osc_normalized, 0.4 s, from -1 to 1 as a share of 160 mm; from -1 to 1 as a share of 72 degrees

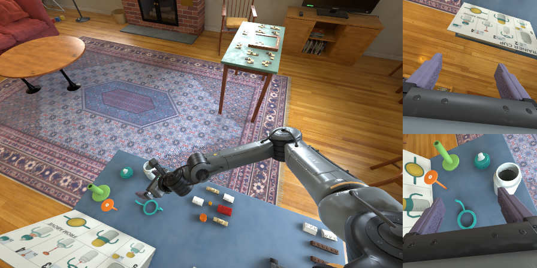R 536 -32 161, 63 41 -66, 42 -89 -15, 94. L 524 377 514, 14 -3 -99, -83 -55 -10, 94. Head -40 54. Camera 216 -47 819, 45 -38 -81, -64 -77 0

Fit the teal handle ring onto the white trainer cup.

[-0.073, 0.309, -0.015, -0.064, -0.046, 0.047, -1.00, 0.000, 0.000, 0.000, 0.000, 0.000, 0.000, -1.00, 0.000, 0.000]
